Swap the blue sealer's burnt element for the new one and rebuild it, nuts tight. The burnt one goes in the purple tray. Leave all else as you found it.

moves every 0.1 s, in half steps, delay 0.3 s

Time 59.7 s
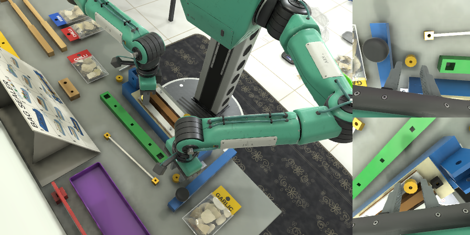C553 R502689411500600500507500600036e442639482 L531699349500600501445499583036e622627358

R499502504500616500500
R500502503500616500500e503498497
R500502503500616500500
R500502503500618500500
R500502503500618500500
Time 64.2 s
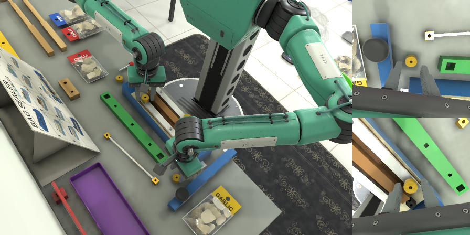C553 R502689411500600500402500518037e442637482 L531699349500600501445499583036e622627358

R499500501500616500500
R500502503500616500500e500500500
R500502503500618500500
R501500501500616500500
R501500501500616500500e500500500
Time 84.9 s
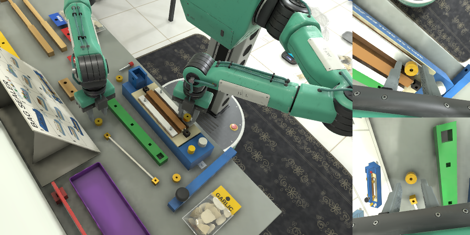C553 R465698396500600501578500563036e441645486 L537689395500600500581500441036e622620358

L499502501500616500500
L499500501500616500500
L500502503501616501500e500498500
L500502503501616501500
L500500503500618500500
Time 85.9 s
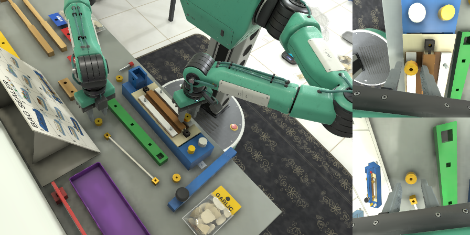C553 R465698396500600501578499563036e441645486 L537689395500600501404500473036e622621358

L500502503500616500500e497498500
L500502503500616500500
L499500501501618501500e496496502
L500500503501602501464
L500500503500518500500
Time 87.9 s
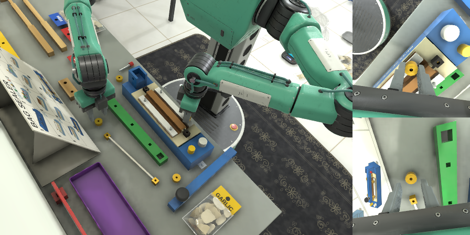C553 R465698396500600501578500563036e441645486 L537689395500600500489500401023e622620358

L500502503499384499500
L500502503499384499500
L500502503499382499500e497492500
L500502503499382499500
L500502503499384499500
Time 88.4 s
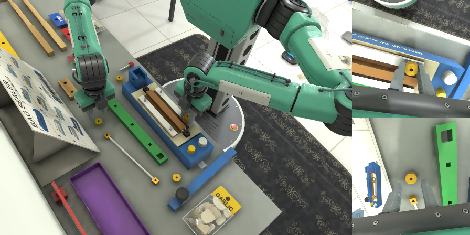C553 R465698396500600501578500563036e441645486 L537689395500600500585500447023e622620358

L500502503499384499500e494494500
L500502503499384499500
L500502503500392497500e497490500
L500502503500432497500
hold
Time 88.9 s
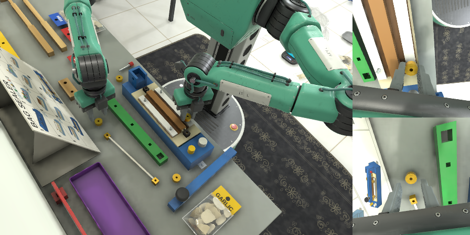C553 R465698396500600501578500563036e441645486 L537689395500600500585500553023e622619358

L500502503500496500500
hold
hold
L500502503500546500513
L500502503500592500500
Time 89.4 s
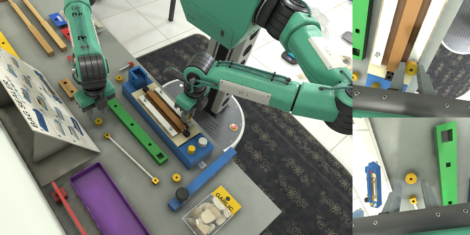C553 R465698396500600501578500563036e441645486 L537689395500600500565500576023e621618358

L500502503500606500500e497498500
L500500503500608500500
L500500503500608500500
L500500503501608499500e499500499
L501502501501608499500
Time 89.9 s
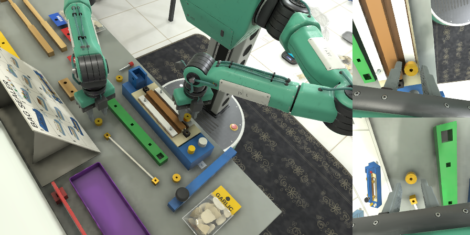C553 R465698396500600501578500563036e441645486 L537689395500600500599500511036e621619358

L499502501501608501500e500496500
L499502501501606501500
L500500503500606500500
L500500503500608500500e497496500
L499500501500608500500
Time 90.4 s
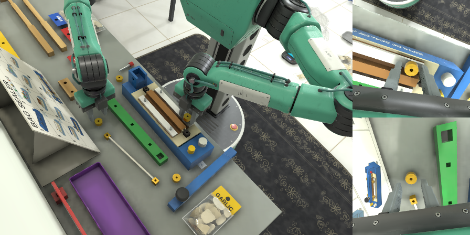C553 R465698396500600501578500563036e441645486 L537689395500600500560500420036e622620358

L500500503500608500500
L500502503501608501500e503498500
L501502501501606501500
L501500501500606500500
L500500503500608500500e497494500
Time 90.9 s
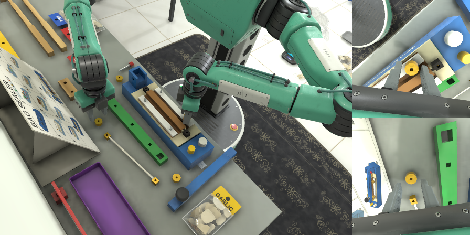C553 R465698396500600501578499563036e441645486 L537689395500600500453500412036e622620358

L500502503500608500500
L500502503499608501500
L500502503501608501500e500500500
L500500503501606501500
L499500501500592500464
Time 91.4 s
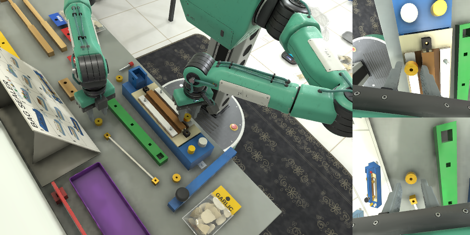C553 R465698396500600501578499563036e441645486 L537689395500600500401500485036e622621358

L500502503500516500500e497496500
L500502503500434500500
L500502503499398499500
L500500503499392499500e497494500
L500500503499392499500
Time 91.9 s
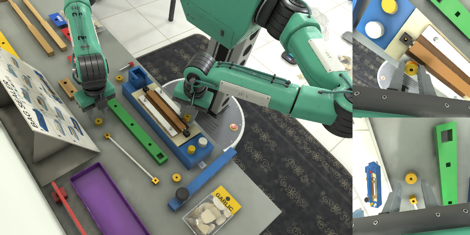C553 R465698396500600501578500563036e441645486 L537689395500600500402500519025e622621358

L500500503499392499500e497492500
L500500503499392499500
L500500503499394499500
L500500503499394499500e497490500
L500500503499392499500
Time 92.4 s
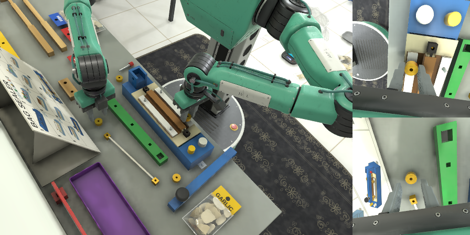C553 R465698396500600501578499563036e441645486 L537689395500600500433500426025e622621358

L500500503499392499500
L500500503499392499500e494494500
L500500503499392499500
L500500503499392499500e497492500
L500500503499392499500
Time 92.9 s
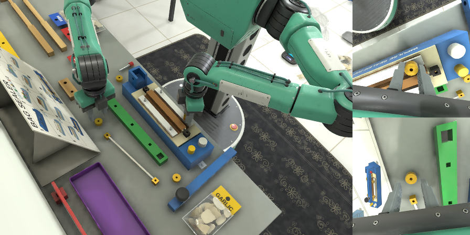C553 R465698396500600501578499563036e441645486 L537689395500600500529500404025e622620358

L500500503499392499500
L500500503499392499500e493492502
L500500503499394499500
L500500503499394499500
L500500503500392497500e493488502
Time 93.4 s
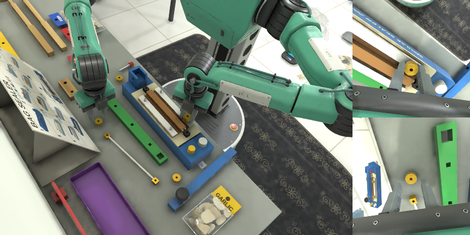C553 R465698396500600501578500563036e441645486 L537689395499600500599501487025e622619358

L500500503500392497500
L500500503499400499500
L500496503497438500500
L500494503
L500496503500498500500
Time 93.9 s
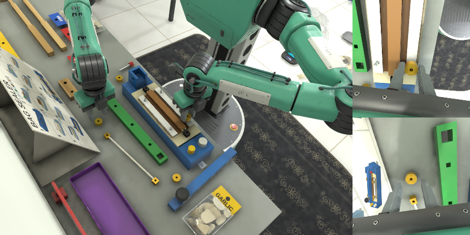C553 R465698396500600501578499563036e441645486 L537689395500600501572499570025e621618358

hold
hold
R523492505500500500492 L500486503
R550480508 L501472499
R576470512e509482484 L516468485
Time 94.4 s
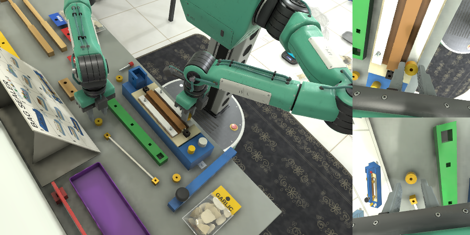C553 R465698396500600501578500563036e441645486 L537688395500600500565500576025e621618358

R593464514e512478481 L534468466
R601460514e520476469 L555474442
R605460515 L570486426
R605460515 L576494420500502500500e599512525
R604462514499500499500 L576500420e591514528
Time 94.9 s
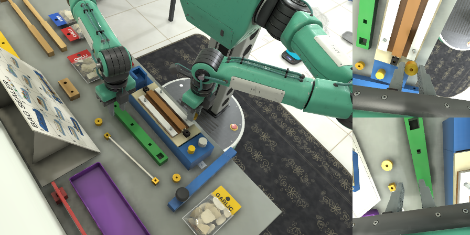C553 R486690398500600500578500563028e444641481 L544680387500600500565500576025e634617360

R603470515 L576510420e581520530
R596480514 L573524420e571526529
R567504510 L566544428e555528526
R534526507 L558564439e542520522
R512524505 L541584458
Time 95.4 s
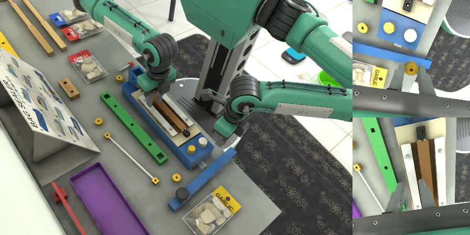C553 R515680402500600500578500563028e453638471 L566681364500600501566500575025e659623369

R503508503 L522590476500502500500
L511578491
L504558498
L500536503
L500518503
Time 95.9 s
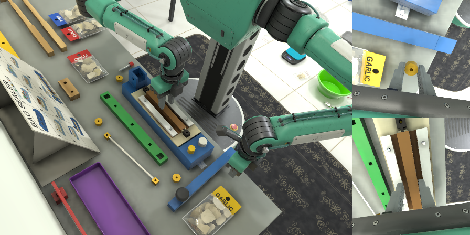C553 R520684402500600500578500563028e455640469 L576703353500600501567499575025e665629372

hold
R500502503
hold
hold
R500524503 L500504503500500500511
R503544503
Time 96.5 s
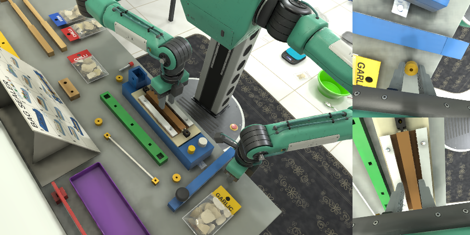C553 R520684402500600500578500563028e455640469 L576707353500600501567499575025e664630371

R501538501
R500520503500502500472 L499496501
L500478503
L500466503497508500500
L500474503499546501500
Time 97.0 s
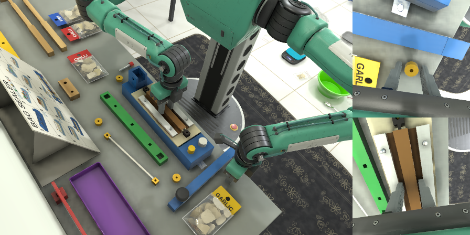C553 R520691402500600500578500562021e455644469 L576707353500600501567499574036e664630371

L500488503500586500500
L500496503500604500500e496490499
L500498503500606500500
L499496501500606500500
L500498503500608500500
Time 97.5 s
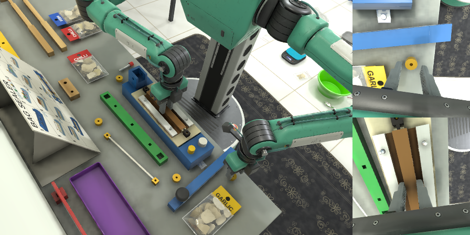C553 R520691402500600500578500562021e455644469 L576702353500600500596500529036e665629372

L500496503500608500500
L500496503500608500500
L499496501500608500500e496494499
L499496501500606500500
L500496503500606500500
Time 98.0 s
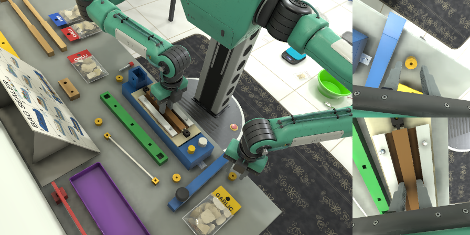C553 R520691402500600500578500562021e455644469 L576701353500600500574500432036e665629372

L501496501500608500500
L500496500501608501500e497490500
L500496503501608501500
L500496503500608500500
L500498503500600500500
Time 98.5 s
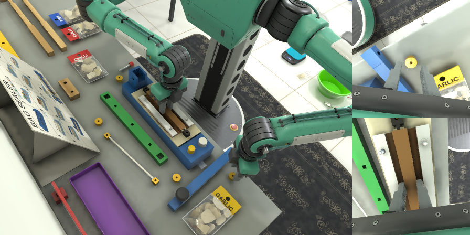C553 R520691402500600500578500562021e455644469 L576700353500600500480500402036e665628372

L499498501499560501500
L500500503500520500500
L500500503
hold
R500500503
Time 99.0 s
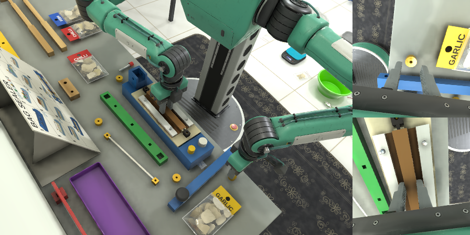C553 R520691402500600500578500562021e455644469 L576699353500600500422500437036e666628372

R500484503
R500466503
R500456503
R500456503 L497498506
R499460501 L480490517
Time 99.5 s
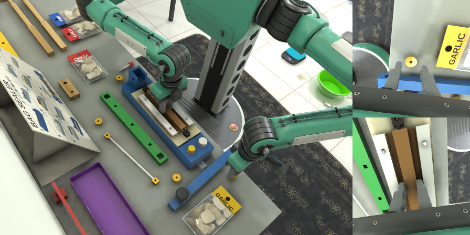C553 R520688402500600500578500562021e455642469 L576699353500600500422500437036e666628372

R497464503 L456478533
R490458505 L434466551e445478471
R485448508 L419458562e428470467
R474444517 L411454568e415464466
R460448523e473448524 L410456569e407464469
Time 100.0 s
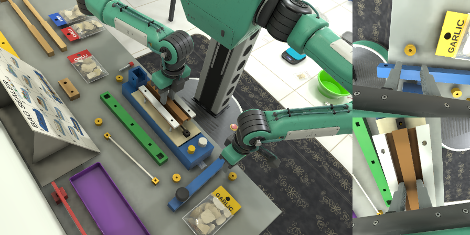C553 R519676403500600500578500562021e455636469 L567694359500600500422500437036e658626368

R447458528e463438537 L410462569e402464473
R443470530e464456543 L415474566499500501500
R446480527 L440500548
R452490523 L467524527500500500500
R464496519 L488522510
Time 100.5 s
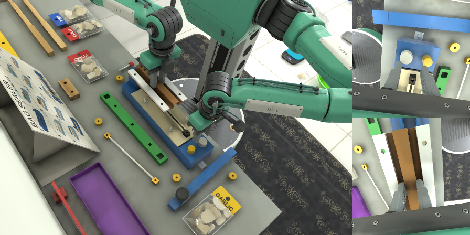C553 R508663408500600500578500563021e446625477 L542683377500600500422500437036e633617360

R475498515
R488498510
hold
hold
R499502501
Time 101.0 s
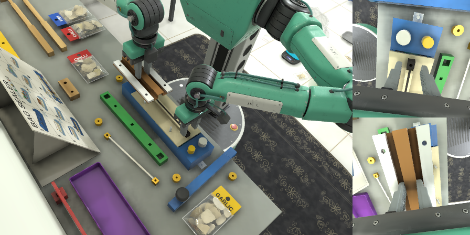C553 R499662412500600500578500563021e441625484 L538687381500600500422500437036e627618359

hold
R500500503
L500514503
L500536503
L500540503
L499528501
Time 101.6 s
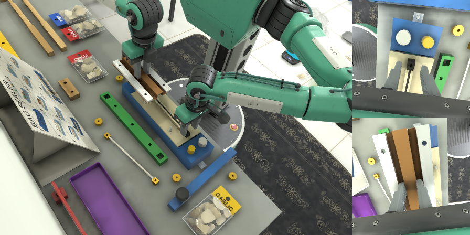C553 R498662412500600500578500562021e441625484 L538687381500600500422500437036e627618359

L499514501
hold
hold
L500500503500500500464
hold
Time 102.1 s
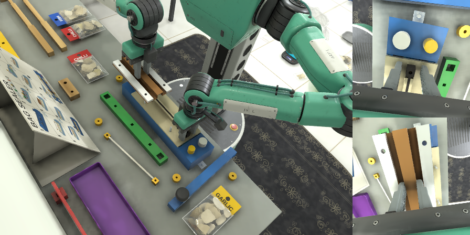C553 R498662412500600500578500563021e441625484 L538694381500600500422500437036e626621358

hold
hold
hold
hold
L500472503
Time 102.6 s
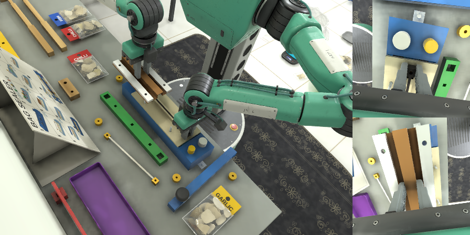C553 R498662412500600500578500562021e441625484 L538694381500600500422500437015e626621358

L499446499e502470504
L491448481499500501500
L478462456
L465476425497500503500
L455486404496500504500
L451494396496500504500e464496497
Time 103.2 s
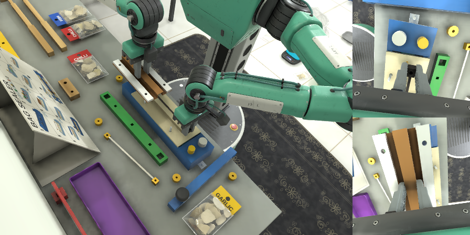C553 R499662412500600500578500562021e441625484 L534683373499600499422499437015e626617359

L451496396496500504500e459494498
L451498396495500506500e456498498
L451500393495502506500
L451502393496502504500
L451502393496500504500
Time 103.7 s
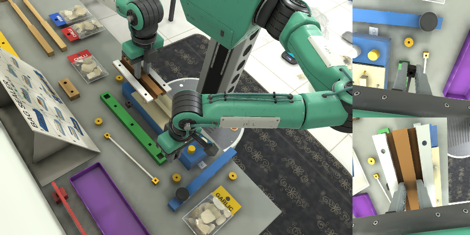C553 R498662412500600500578500562021e441625484 L522681347496600497422495437015e617617358

L450506395495500506500e424510504
L451514396493500505500e418512509
L454530402493500505500
L459546414495500506500
L475556445
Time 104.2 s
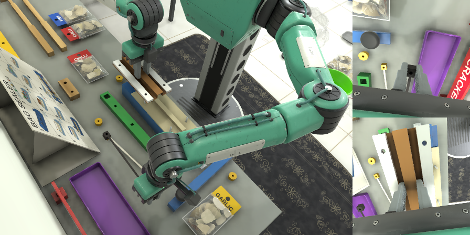C553 R498662412500600500578500562021e441625484 L509683317492600494422490438015e599621358

L488554475496500502500
L497532494496500502500
L499510501
hold
hold
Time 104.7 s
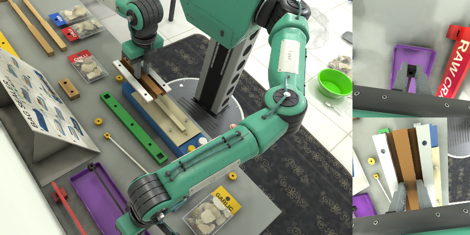C553 R498662412500600500578500563021e441625484 L503695303489599491422486438015e586630361

L500520506
L499542507
L499550507e485518505
L500546506
L500532503
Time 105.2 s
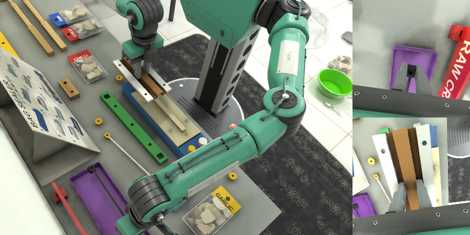C553 R498662412500600500578500562021e441625484 L503700303489599491422486438015e585633361

L502518504
L500506503
hold
L500500503
hold
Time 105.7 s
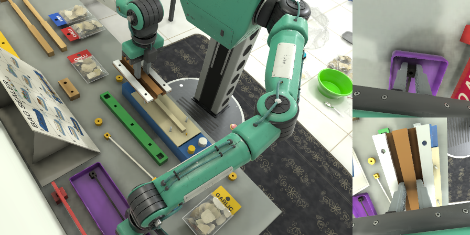C553 R498662412500600500578500562021e441625484 L502708303489599491422486438015e584636361

L502500504500500500513
hold
hold
L500498503
L500494503
L500468503
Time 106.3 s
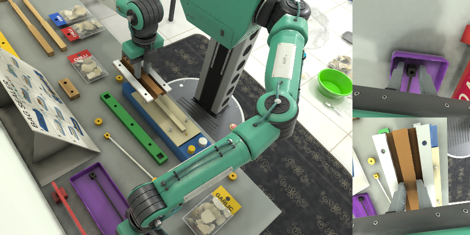C553 R498662412500600500578500562021e441625484 L503708303489599491422486438028e584636361

L503442506500500500506
L508440524501498499500
L515456546504494496500
L522472574505492494500e542462492
L529484599505490494500
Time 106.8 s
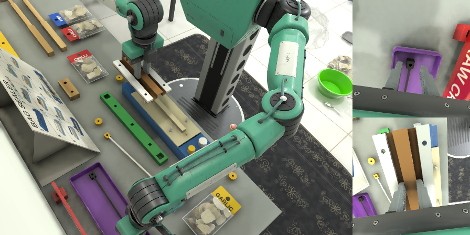C553 R498662412500600500578500563021e441625484 L503698305490599492423487438034e587631360

L532492610507490493500
L534502612508490491500
L532512608507490493500e532488497
L529522596507490493500e523490499
L519534566505492494500
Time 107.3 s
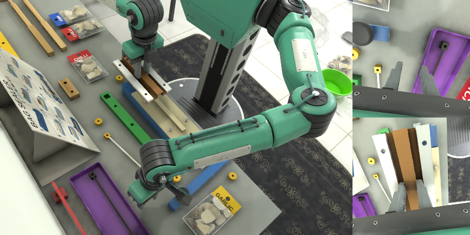C553 R499662412500600500578500562021e441625484 L511694331496600496428494431034e602624358

L509542535504496496500
L503530514
L500510506
hold
hold
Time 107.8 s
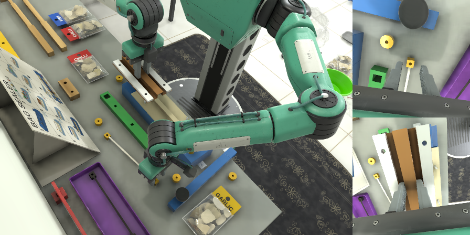C553 R498662412500600500578500562021e441625484 L515701345500600500432500426034e605625357

L500524503501498501500
L500548503
L501540501
L500520503
L500506503
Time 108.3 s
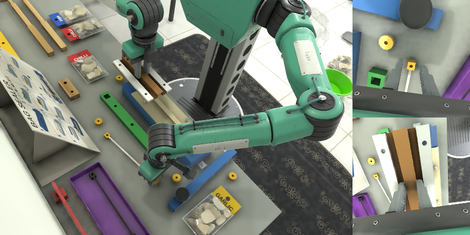C553 R498662412500600500578500562021e441625484 L515707345500600501433500426034e605628357

L500502503
L500500503500500500466
hold
hold
hold
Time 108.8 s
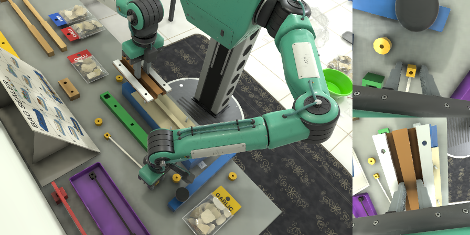C553 R498662412500600500578500562021e441625484 L515709345500600501433500426023e604629357

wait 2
L500486503
L500468503
L502442504499502501500e507468501
L505420510500506500500e509454502
L515400525500508500500
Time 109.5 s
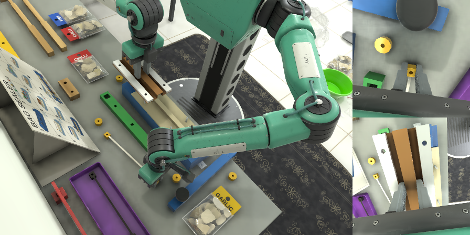C553 R498662412500600500578500562021e441625484 L515704346500600500433500426015e605628357

L526392543500508500500
L544412570500508500500
L558442594501510499500e554468506
L566476606501510499500e554480506
L567502607501508499500e550494505
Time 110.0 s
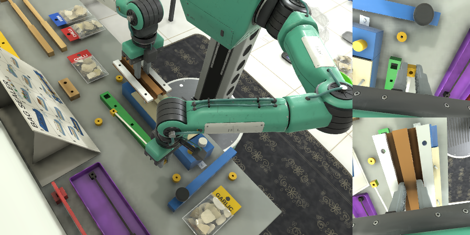C553 R498662412500600500578500563021e441625484 L521681355499600500428499431015e615616358

L558524591501508499500
L541538567501506499500
L522542539
L506534514
L502520504
